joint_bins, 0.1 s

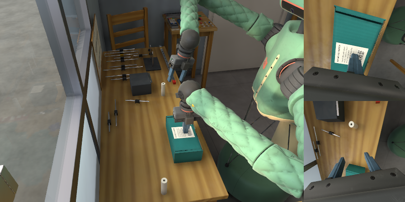R joints 115 14 -98 112 -84 77 -27, 613 179 952, 25 8 -97, -79 -56 -25, 59. L joints 114 82 -108 131 96 -92 -25, 542 427 858, 1 0 -100, -96 -28 -1, 0. Torso joints 463. Camera 549 1139 1601, 15 -76 -64, -98 -17 -2

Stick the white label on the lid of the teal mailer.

128 128 128 128 128 128 128 138 129 128 129 128 132 126 128 0 128
